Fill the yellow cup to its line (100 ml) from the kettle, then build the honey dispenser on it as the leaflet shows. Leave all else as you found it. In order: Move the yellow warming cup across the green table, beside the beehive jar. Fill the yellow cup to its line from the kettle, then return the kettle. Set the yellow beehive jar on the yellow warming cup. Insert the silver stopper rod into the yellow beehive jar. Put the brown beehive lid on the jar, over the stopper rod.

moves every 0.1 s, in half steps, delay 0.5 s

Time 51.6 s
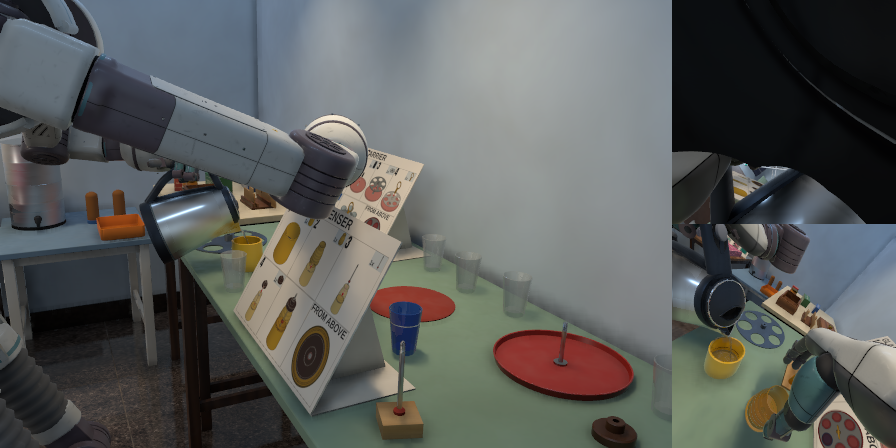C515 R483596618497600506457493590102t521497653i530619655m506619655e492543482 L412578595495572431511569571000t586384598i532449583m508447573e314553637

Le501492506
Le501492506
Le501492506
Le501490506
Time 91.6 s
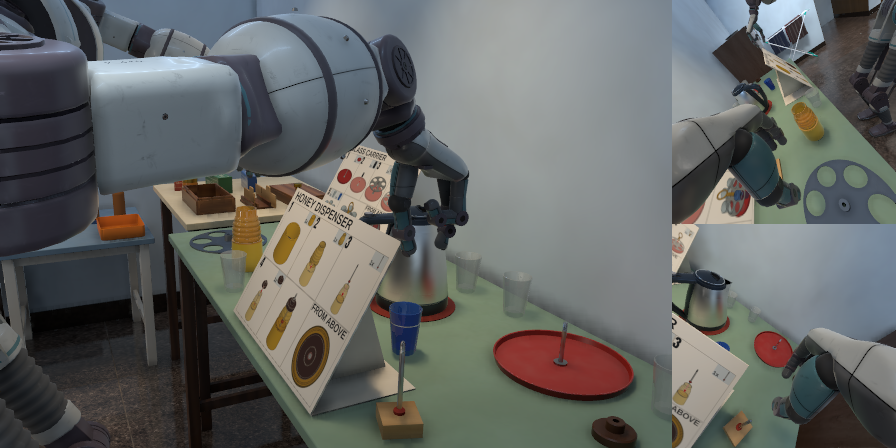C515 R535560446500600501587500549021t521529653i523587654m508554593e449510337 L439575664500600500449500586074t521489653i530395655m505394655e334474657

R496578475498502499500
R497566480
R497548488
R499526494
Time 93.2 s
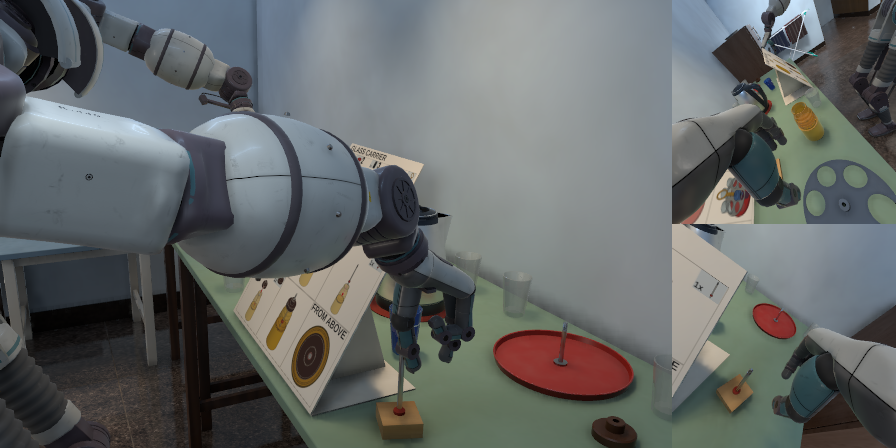C515 R534594431500600500588500547017t522532653i523584655m508554593e441510333 L439575664500600500449500586074t521489653i530395655m505394655e334474657

R490510520t500499500i499500500m500501500
R491510516t499500500i500499500
R494506511t500505499i501495499m500500498
Rt500500501i500501500m500499500
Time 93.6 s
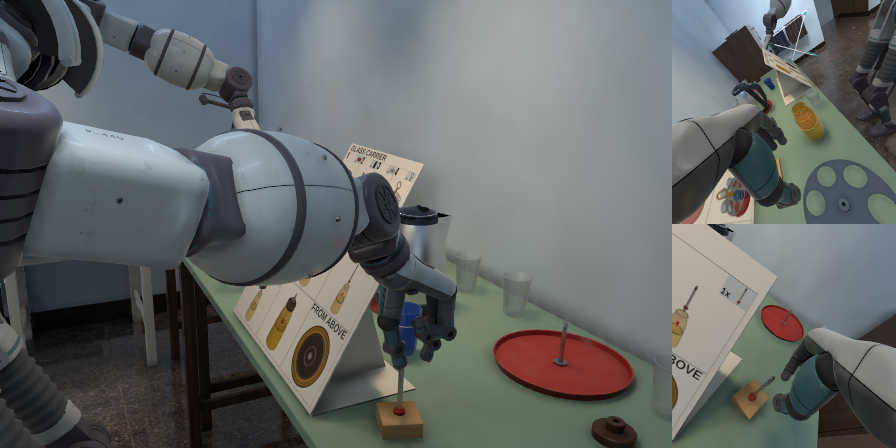C515 R530598439500600500588500547012t522535653i523580655m508554593e444515335 L439575664500600500449500586074t521489653i530395655m505394655e334474657

Rt500501500i500499500
Rt500499501m500500501
Rt500504500i500497500
Rt500505500i500496500
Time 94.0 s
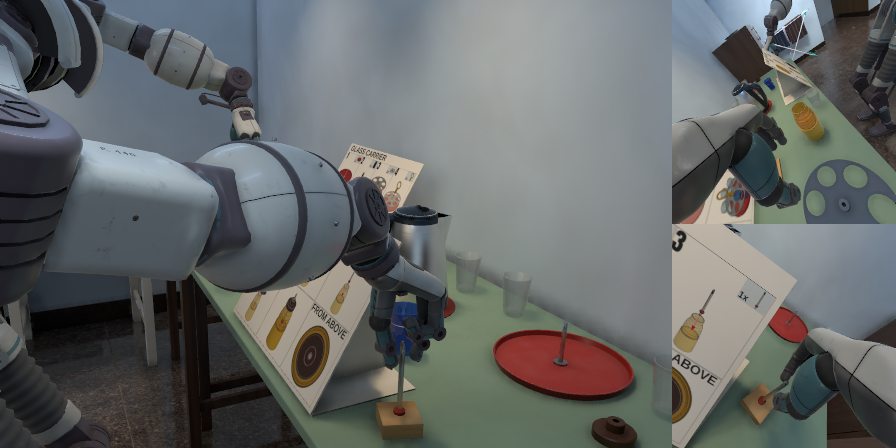C515 R528600444500600500588500547011t522536653i523579655m508555593e446517337 L439575664500600500449500586074t521489653i530395655m505394655e334474657

Rt500505500
Rt500505500i501496500
Rt500504500i501496500
Rt500505500
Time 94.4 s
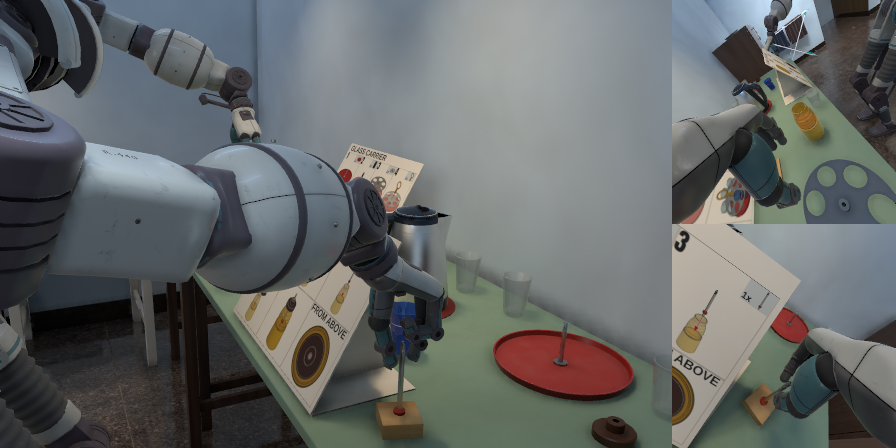C515 R528600444500600500588500547008t522537653i524577655m508554593e446518337 L439575664500600500449500586074t521489653i530395655m505394655e334474657

Rt500504500i500496500
Rt500502499i500499499
Rt500506498i501493498m500500498
Rt501511496i502489496m500499496
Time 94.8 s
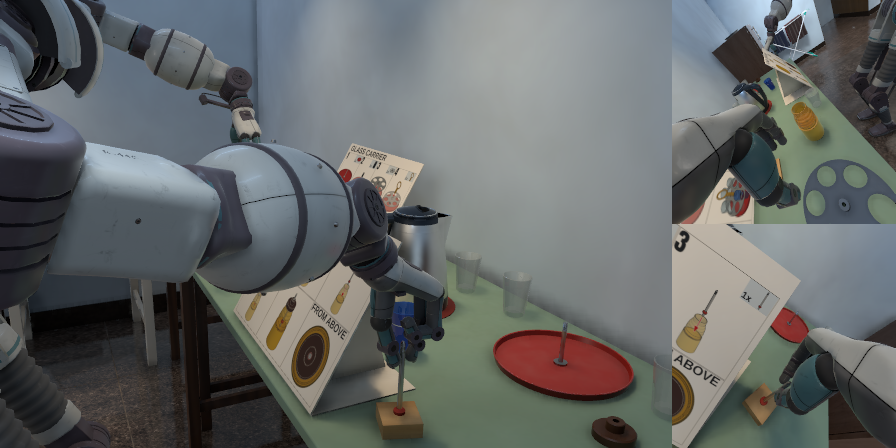C515 R528600444500600500588500547001t522542653i524573655m508554593e446518337 L439575664500600500449500586074t521489653i530395655m505394655e334474657

Rt501513496i502487496
Rt502514496m500500496
Rt502513496i502488496m500500496
Rm500500496
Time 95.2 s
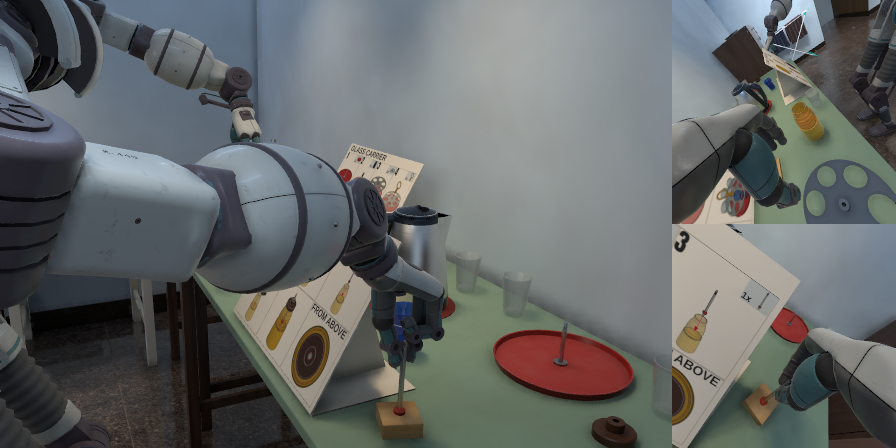C515 R528600444500600500588500547000t522545654i524571655m508554593e446518337 L439575664500600500449500586074t521489653i530395655m505394655e334474657

Rt502508497i501491497m500500496
Rt501505498i500495498m500500496
Rm500500496
R500500500500502500500t502506499m500501497
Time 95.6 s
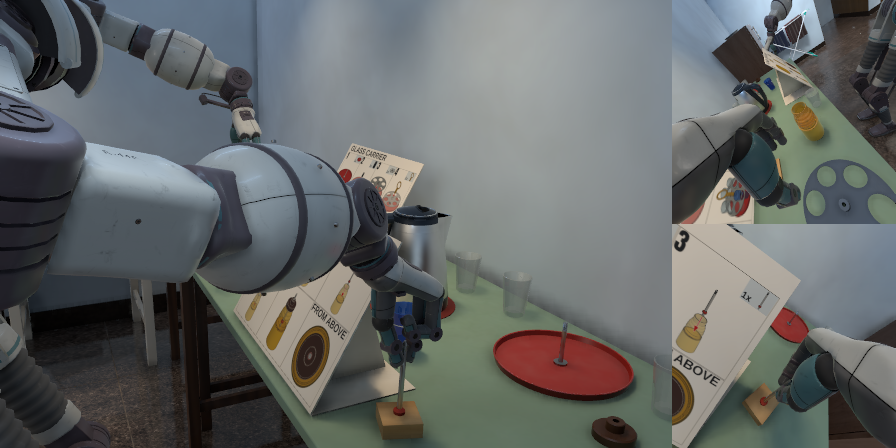C515 R528600444500600500588500547000t521547653i525569655m508554589e446518337 L439575664500600500449500586074t521489653i530395655m505394655e334474657

hold
hold
hold
hold
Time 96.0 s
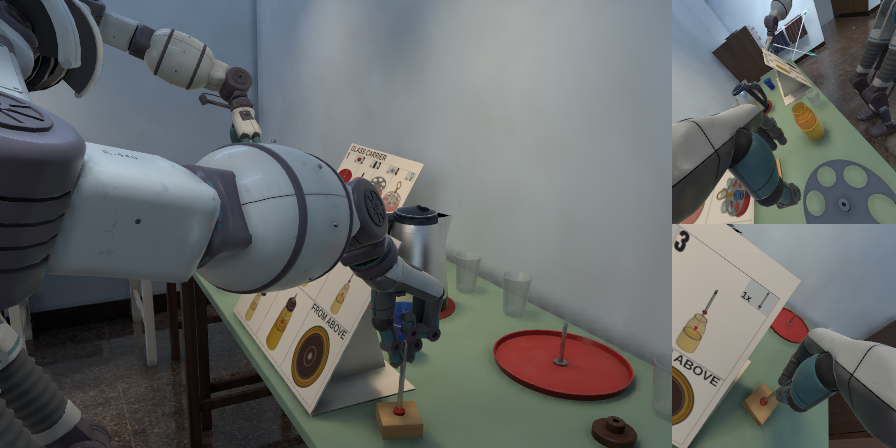C515 R528600444500600500588500547000t521546653i524569655m508554583e446518337 L439575664500600500449500586074t521489653i530395655m505394655e334474657

hold
hold
hold
hold
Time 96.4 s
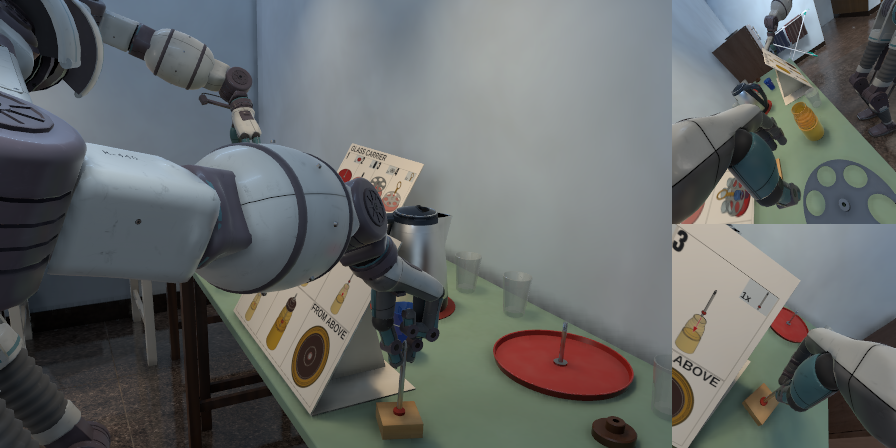C515 R528600444500600500589500546000t521546653i524570654m508555581e446518337 L439575664500600500449500586074t521489653i530395655m505394655e334474657

hold
hold
hold
R500482500
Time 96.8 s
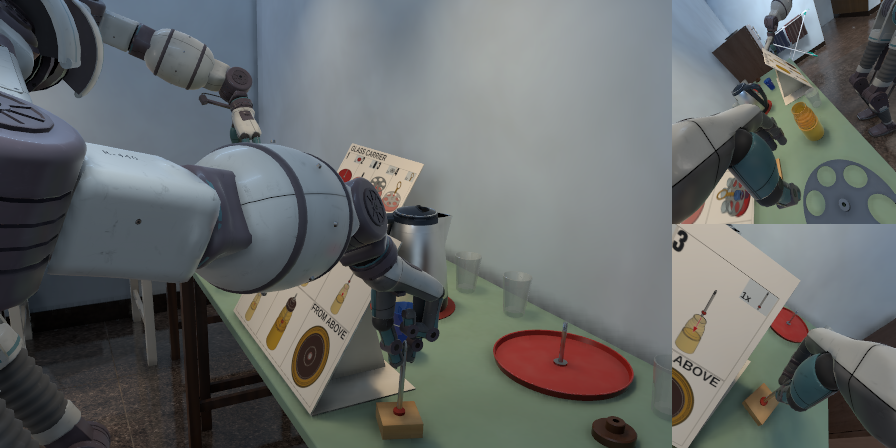C515 R528600444500600500589500546000t521546653i524570654m508555580e446518337 L439575664500600500449500586074t521489653i530395655m505394655e334474657

R500464500
R502450501t502506498m500501499
R500446500
R501442498
